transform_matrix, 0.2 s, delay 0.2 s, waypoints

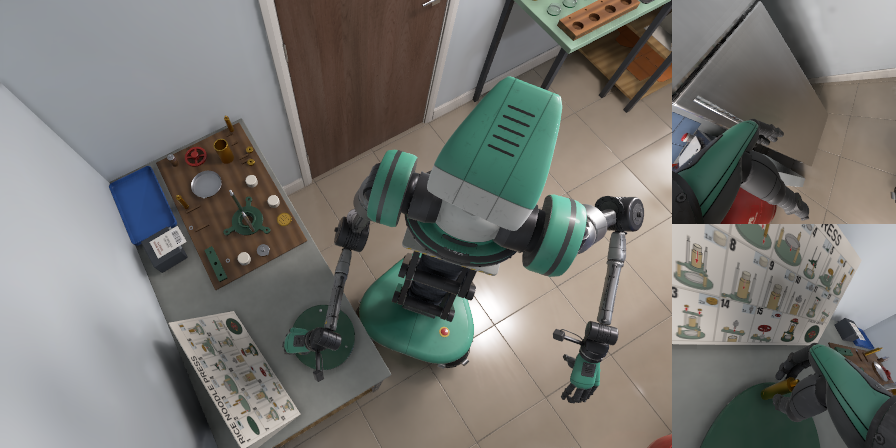R 432 -356 81, -1 -1 -100, 27 -96 1, 18, tips 13 30 124, 24 64 125, 6 62 125, -10 43 56, -22 42 50. L 234 441 120, -1 0 -100, -98 -17 1, 96, tips 15 12 123, 21 -106 124, 4 -106 125, -13 -107 122, -28 -104 102. Base. Camera 551 -97 1609, -35 -18 -92, -35 94 -5
right matrix: 0.962 0.273 -0.008 0.432 0.272 -0.962 -0.010 -0.356 -0.010 0.008 -1.000 0.081; gripper: 0.018; thumb: 0.013 0.030 0.124; index: 0.024 0.064 0.125; middle: 0.006 0.062 0.125; ring: -0.010 0.043 0.056; little: -0.022 0.042 0.050
left matrix: 0.173 -0.985 -0.011 0.234 -0.985 -0.173 -0.001 0.441 -0.001 0.012 -1.000 0.120; gripper: 0.096; thumb: 0.015 0.012 0.123; index: 0.021 -0.106 0.124; middle: 0.004 -0.106 0.125; ring: -0.013 -0.107 0.122; little: -0.028 -0.104 0.102
base: 0.000 0.000 0.000

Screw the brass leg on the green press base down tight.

right matrix: 0.429 0.903 -0.002 0.432 0.903 -0.429 -0.007 -0.356 -0.007 0.001 -1.000 0.082; gripper: 0.023; thumb: 0.014 0.027 0.124; index: 0.024 0.066 0.126; middle: 0.006 0.065 0.125; ring: -0.010 0.042 0.058; little: -0.021 0.039 0.053
left matrix: 0.167 -0.986 -0.009 0.235 -0.986 -0.167 0.001 0.440 -0.002 0.009 -1.000 0.119
base: 0.000 0.000 -0.001
